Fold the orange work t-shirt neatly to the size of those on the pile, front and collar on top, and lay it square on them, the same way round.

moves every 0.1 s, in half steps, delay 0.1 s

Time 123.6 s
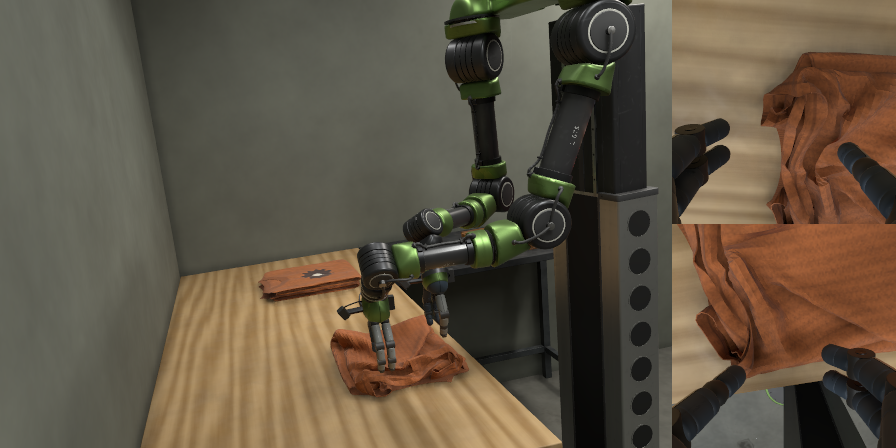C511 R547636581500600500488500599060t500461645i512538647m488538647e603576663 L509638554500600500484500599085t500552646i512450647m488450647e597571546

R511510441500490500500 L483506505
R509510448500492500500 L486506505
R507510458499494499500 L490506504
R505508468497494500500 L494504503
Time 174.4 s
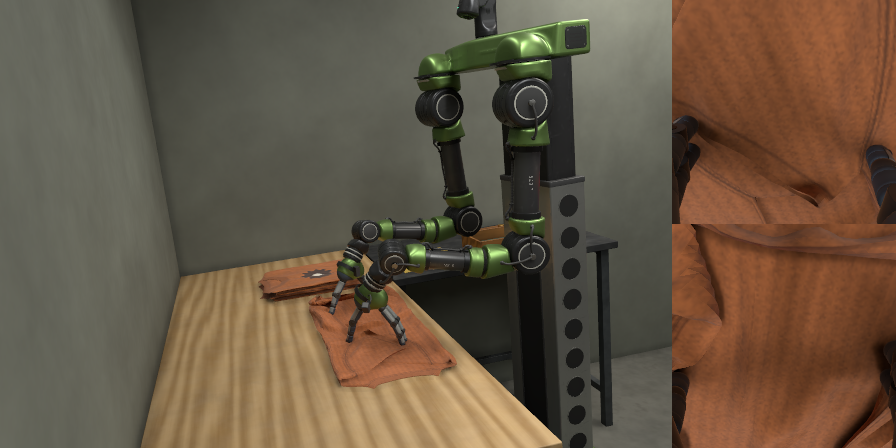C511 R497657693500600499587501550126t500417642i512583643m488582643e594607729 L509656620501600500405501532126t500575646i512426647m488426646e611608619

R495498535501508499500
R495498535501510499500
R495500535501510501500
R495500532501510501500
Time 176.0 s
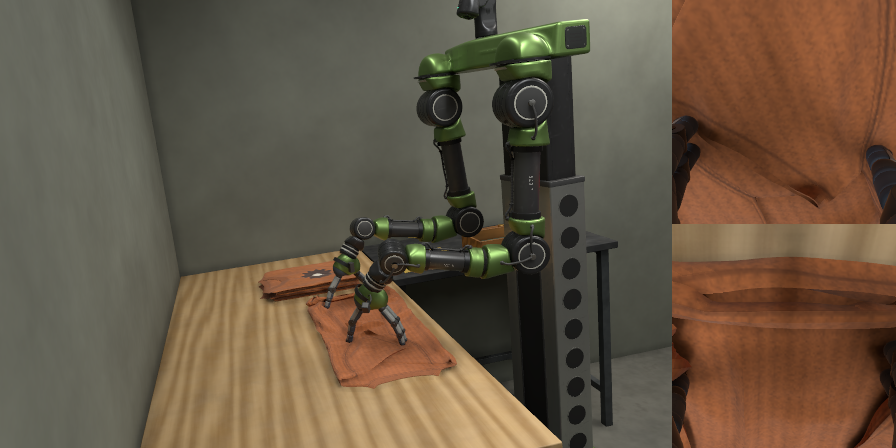C511 R494657706500600500592500540126t500417642i512583643m488582643e595607727 L509656620501600500405501532126t500575645i512426646m488426646e611608619

R498498518500504500500
R498498524500504500500 Li500504502
R496500525500504500500
R496500525500504500500
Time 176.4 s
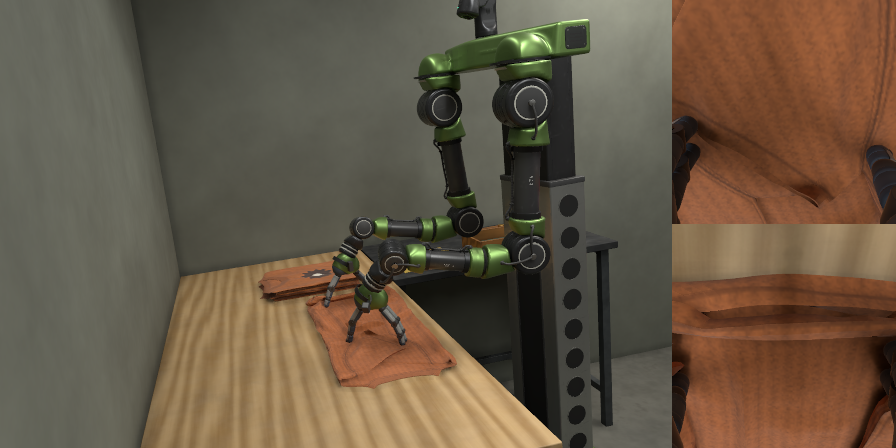C511 R493656709500600500592500538126t500417642i512583643m488582643e595607726 L509656620501600500405501532126t500575645i512426646m488426646e611608619

R496498525500504500500
R498498527500504500500 Li500504502
R496498528500504500500
R496500528501504501500
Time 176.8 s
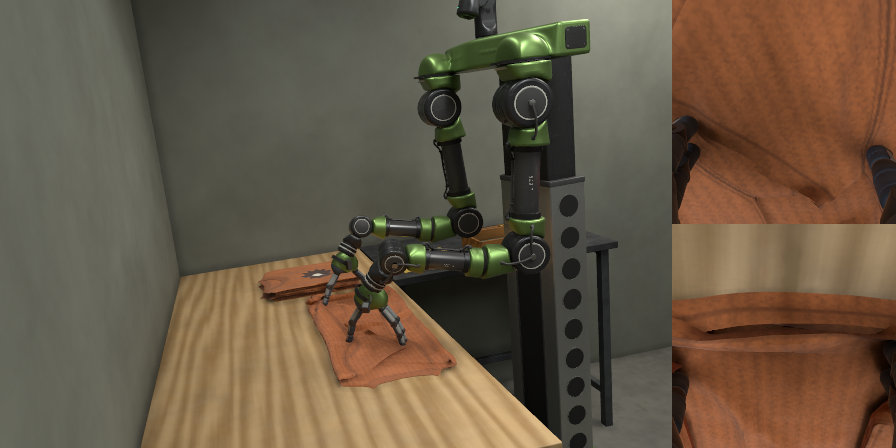C511 R493656713500600499593500537126t500416641i512583643m488582643e595607726 L509656620501600500405501532126t500575645i512426646m488426646e611608619

R495500527501506501500
R495498527 Lt500499501
R495498530500506500500
R495498530
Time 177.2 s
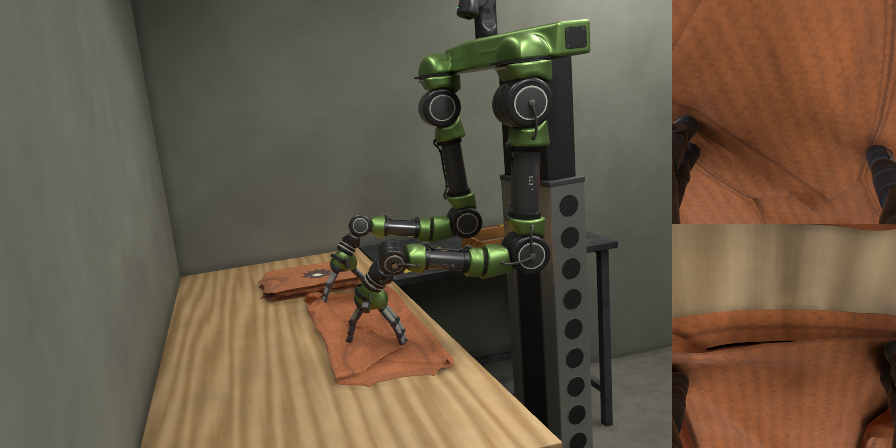C511 R492657718500600500594501534126t500416641i512583643m488582643e594607725 L509656620501600500405501532126t500575646i512426647m488426646e611608619

R495500530500504500500
R495498530
R496500531500504500500
R496498531 Lt500499500
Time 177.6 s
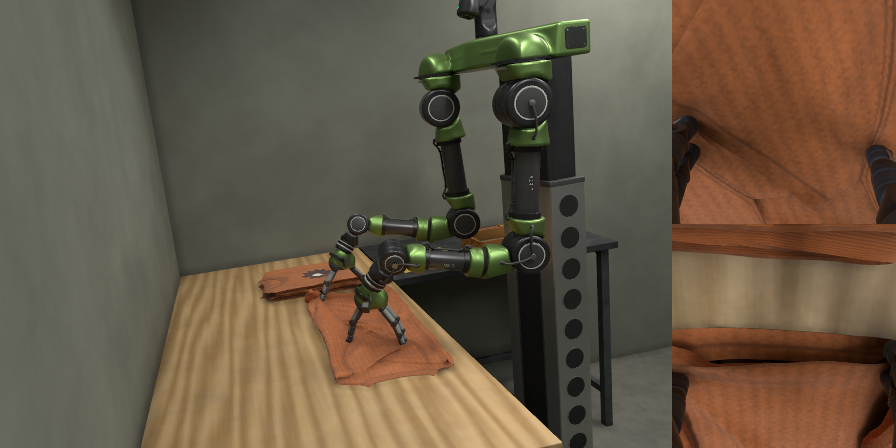C511 R490656723500600499594500533126t500416641i512583643m488582643e593607724 L509656620501600500405501532126t500575646i512426647m488426646e611608619

R496500531500506500500
R495500527
R496498523
R498494518
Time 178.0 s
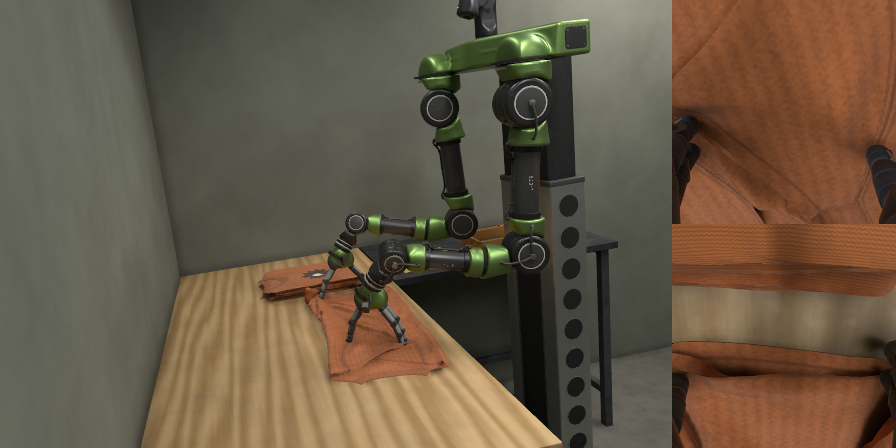C511 R489657728500600499595500531126t500416641i512583643m488582643e592607723 L509656621501600500405501532126t500575645i512427647m488426646e611608619

R498488515
R498482513
R500478508
R500474506 Li500502500
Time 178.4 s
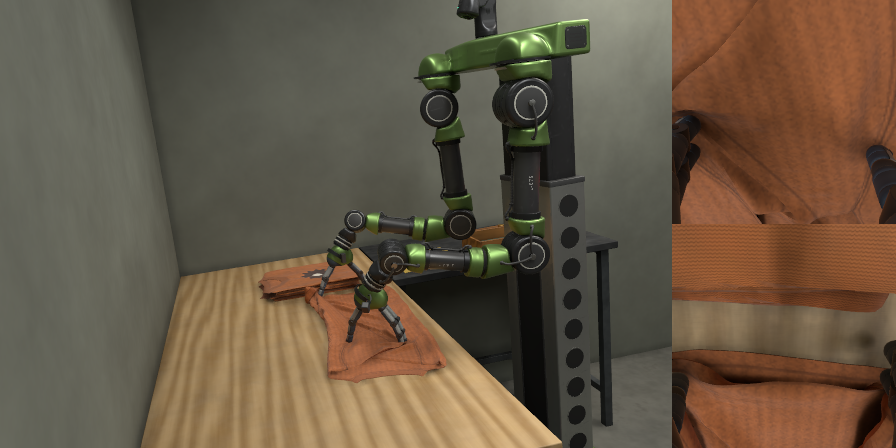C511 R489655731500600499595500531126t500416641i512583643m488582643e591607723 L509656621501600500405501532126t500575645i512427647m488426646e611608619

R501470501 Li500501500
R501468499
R503466494501500499500
R503462492500498500500
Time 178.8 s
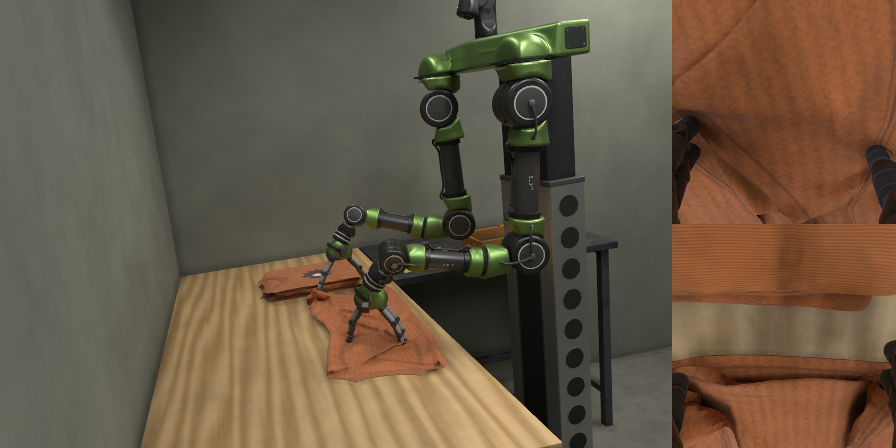C511 R489650731500600499595501531126t500416641i512583643m488582643e590607723 L509656621501600500405501532126t500575645i512427647m488426646e611608619

R505460487500496500500 Li500500501
R506460486
R505462485500496500500
R503470489
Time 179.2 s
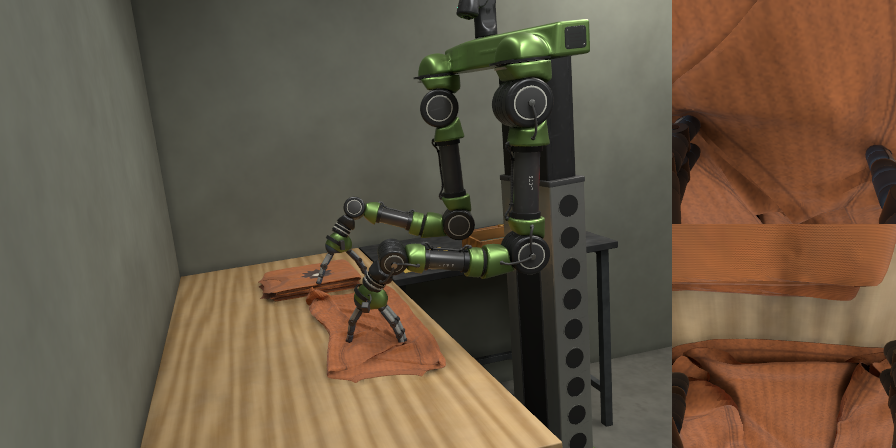C511 R489643729500600500595500532126t500416641i512583643m488582643e589607724 L509656621501600500405501532126t500575646i512427647m488426646e611608619

R503478492500498500500 Li500500499
R503488494 Li500499499
hold
hold
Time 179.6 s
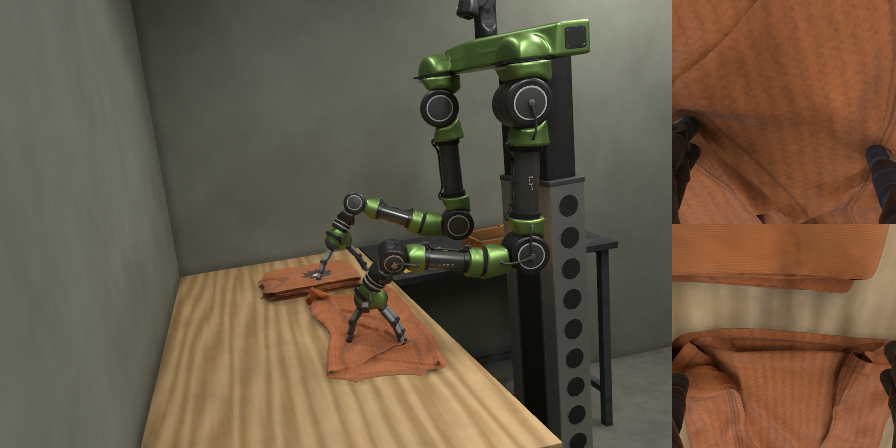C511 R490639727500600500594500534126t500416641i512583643m488582643e589607724 L509656621501600500405501532126t500575646i512427647m488426646e611608619

hold
Li500499500
hold
L504500499
L504492499
L504478499
L501462499
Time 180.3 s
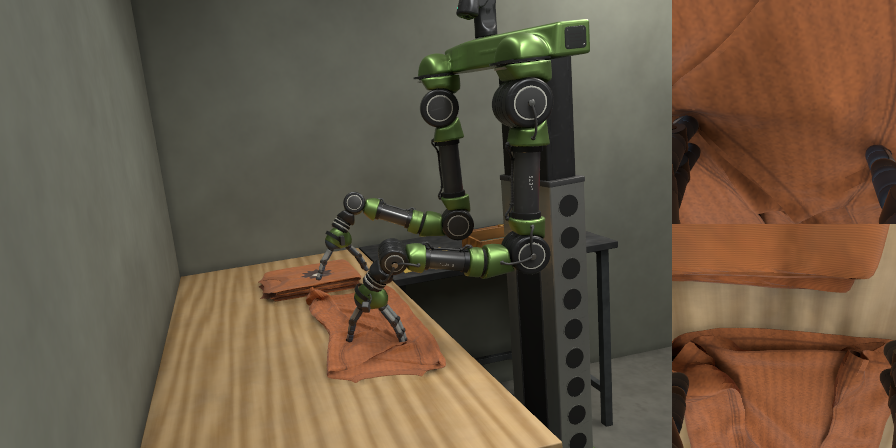C511 R490639727500600500594500534126t500416641i512583643m488582643e589607724 L509655620501600500405501532126t500575646i512426647m488426646e611608619

L500448500
L500450500
L503458500
L503476500
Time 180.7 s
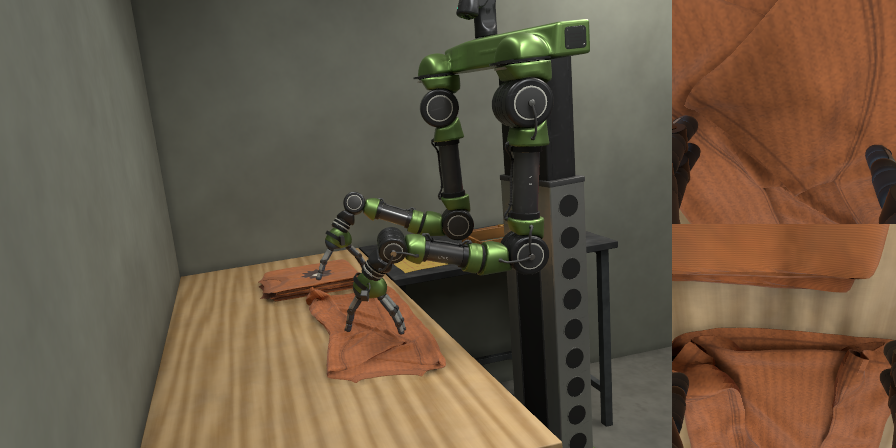C511 R490639727500600500594500534126t500416641i512583643m488582643e589607724 L509647620500600500405500532126t500575646i512426647m488426646e611608619

hold
hold
hold
R500498500t500517504i500483504m500484504 L501498499t500495500i500505500m500506500
R500498497t500520504i500479504m500480504 L499496496499498501500
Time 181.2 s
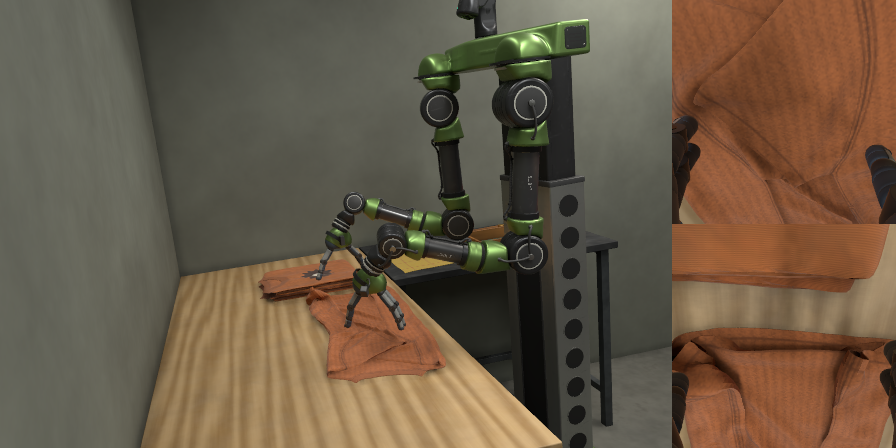C511 R490639727500600500594500534126t500416641i512583643m488582643e589607724 L509645620500600500405500532126t500575646i512426647m488426646e610608619

R497496494t500517502m500482502 L495494491t500496500i500505500m500505500
R496496490t500513500i500488500m500487500 L491494487500498500500t500496500i500504500m500505500
R493496487t500512500i500489500m500488500 L488492481t500496500i500505500m500505500
R489496483t500512500i500489499m500487500 L487490477500498500500t500496500i500504500m500505500
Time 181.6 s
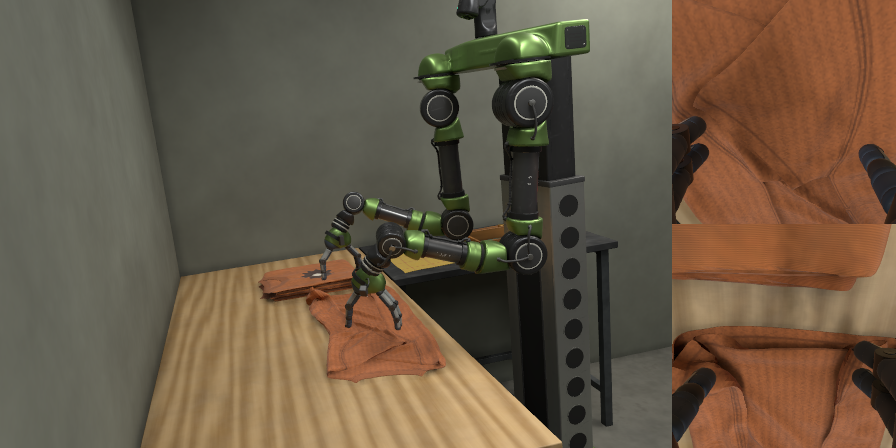C511 R489639727500600500594500534105t500438645i512561647m488560646e588607724 L508645619500600500405500531118t500569646i512432647m488434647e609607619

R488496478t500512500i500489500m500487500 L483488473500496500500t500496500i500504500m500505500
R487494477t500512500i500488500m500487500 L480486470t500496500i500504500m500505500
R485496475500498500500t500512500i500488500m500487500 L477486467500496500500t500496500i500504500m500505500
R485496475t500512500i500488500m500488500 L479488465t500496500i500504500m500505500
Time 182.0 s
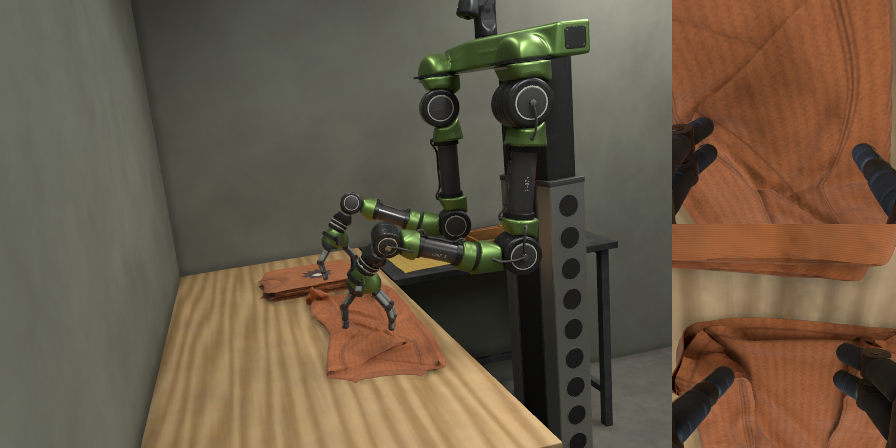C511 R487638723500600500594500534075t500453645i512547647m488544646e586608724 L505643615500600500404500529107t500563646i512438647m488440647e605607618

R484496474t500512500i500488500m500488500 L479490465499496501500t500497500i500504500m500505500
R484496474t500512500i500488500m500488500 L477490467499496501500t500497500i500504500m500505500
R484496474t500512500i500488500m500488500 L477492467500496500500t500497500i500504500m500505500
R485498475500498500500t500512500i500488500m500488500 L477494467500496500500t500497500i500504500m500505500
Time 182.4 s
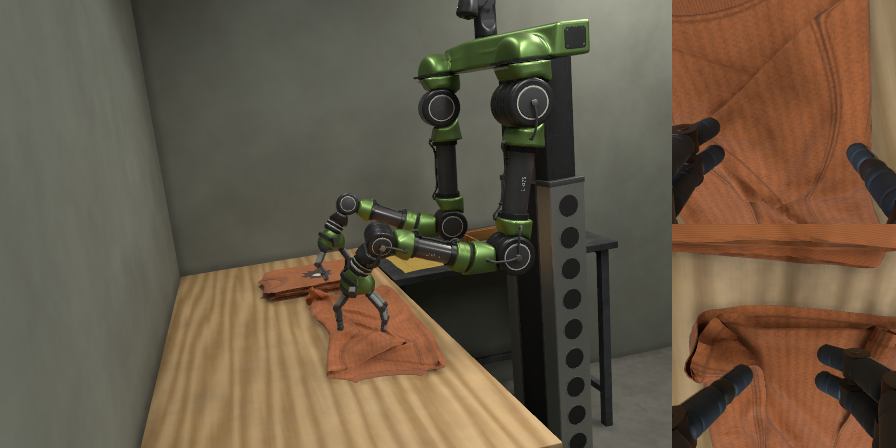C511 R483638718500600500594500534046t500468646i512532647m488530646e582608725 L501641608500600500404500527097t500559646i512443647m488446647e600606617

R485498475t500511500i500488500m500489500 L478496468500496500500t500497500i500504500m500505500
R484500474t500504499i500497499m500497499 L478496468t500496500i500504500m500505500
R482500475499498501500t500515494i500489496m500489496 L477498467500496500500i500504500m500505500
R483500473t500502500i500498500m500499500 L476500465500496500500t500496500i500504500m500505500
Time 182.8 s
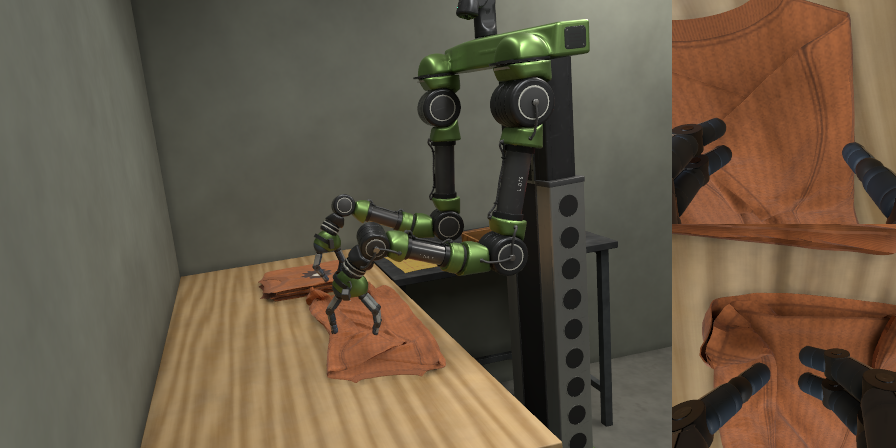C511 R480638714500600500594500535021t500481645i512520647m488518646e579608725 L496640603500600500403500525088t500555646i512447647m488452646e595606615

R481500471500496500500t500511496i500491498m500492498 L474502464500494500500t500496500i500505500m500505500
R480502470t500496503i500501502m500502502 L473504462i500505500m500505500
R480504470500496500500t500502500i500498500m500498500 L473504462499496501500t500496500i500505500m500505500
R481504471t500494503i500502502m500503502 L474504464499496501500t500496500i500505500m500505500
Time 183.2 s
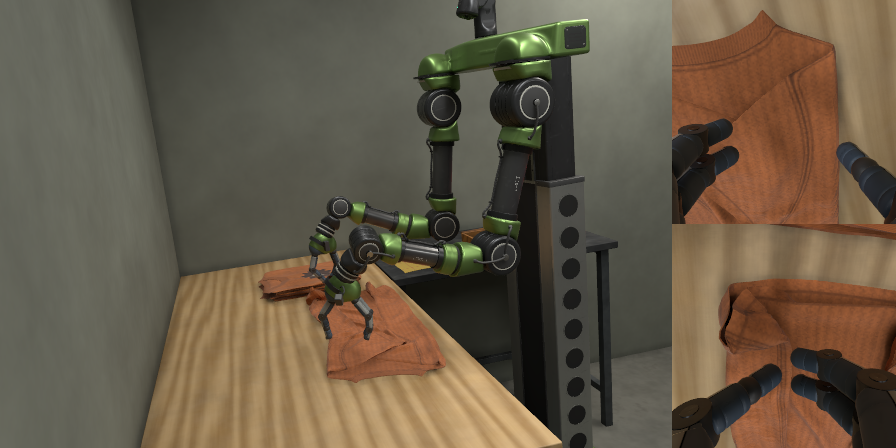C511 R477638709500600500593500537006t500489643i512514645m488512645e575607724 L491641596501600500403501522078t500551646i512453647m488458646e590604613

R481506471500496500500i500501501 L477504467t500496500i500505500m500505500
R482506475 L478506468500496500500t500496500i500505500m500505500
R485508478 L481506474500496500500t500496500i500505500m500505500
R488506481500498503500m500501500 L484508477t500496500i500505500m500505500
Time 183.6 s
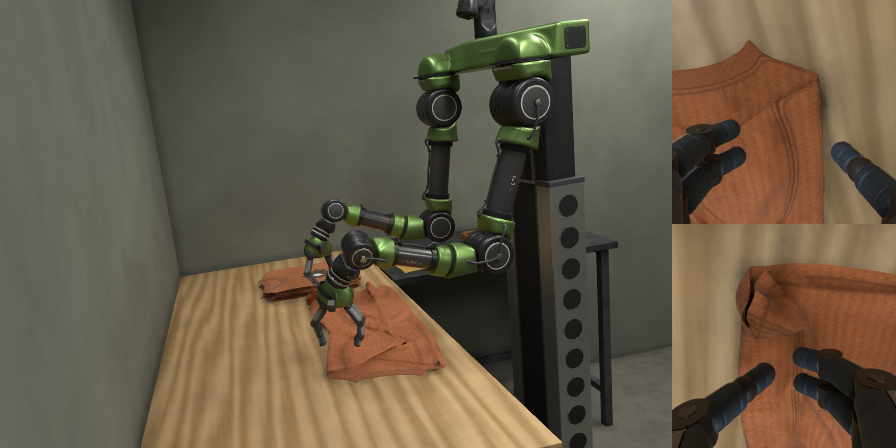C511 R473640704501600500592499539014t500484645i512515647m488515647e571607723 L487642590501600500402501520068t500546646i512458647m488463647e585602610

R491506487 L489508483t500496500i500505500m500505500
R495508491499498501500 L495508488499498501500t500496500i500505500m500505500
R497510494 L497510494t500495500i500505500m500505500
R500512497 L499510499t500495500i500505500m500505500
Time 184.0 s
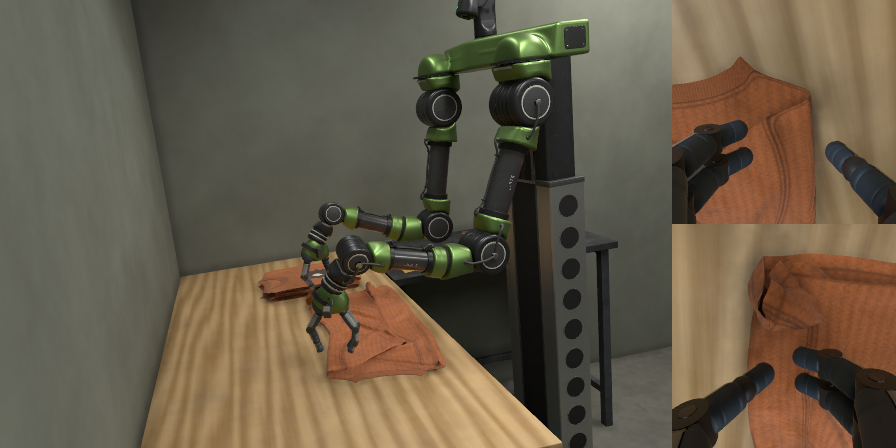C511 R471641701500600500592500540014t500484646i512515647m488515647e569607723 L484644586501600500402501519057t500541646i512464647m488469647e582601609

R501514499 L500512500t500495500i500505500m500505500
R503514500 L501512501t500495500i500505500m500505500
R503512500 L503512500t500495500i500505500m500505500
R503510500 L503510500t500494500i500506500m500505500
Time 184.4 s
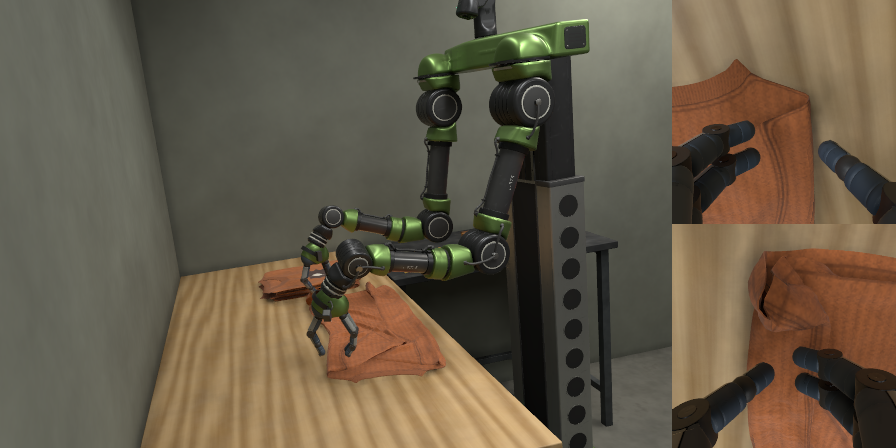C511 R470644700500600499592500540014t500484646i512515647m488515647e570607723 L484646586500600499402501518046t500535646i512470647m488475647e582601609

L503506500t500494500i500506500m500505500
R501504501 L501504501t500494500i500506500m500505500
Lt500494500i500506500m500505500
Lt500494500i500506500m500505500
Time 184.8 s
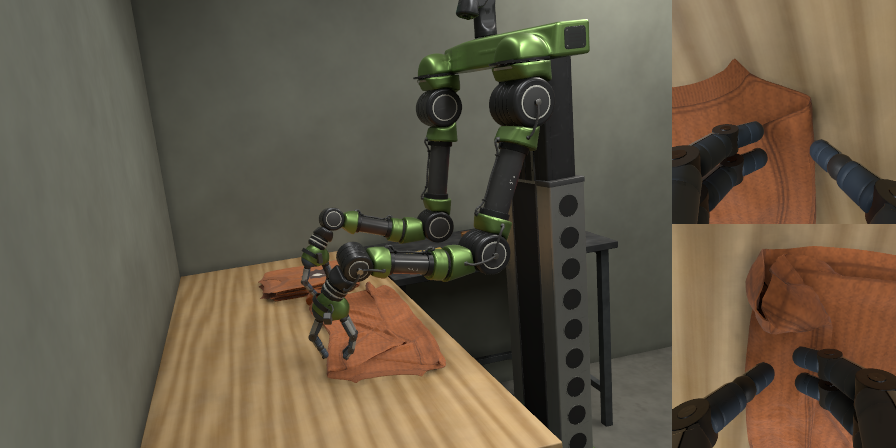C511 R470645700500600499592500540014t500484646i512515647m488515647e570607723 L484648586500600499402500518032t500528646i512477647m488481647e583602609

Lt500494500i500506500m500505500
Lt500494500i500506500m500505500
Lt500494500i500506500m500505500
Lt500494500i500506500m500505500
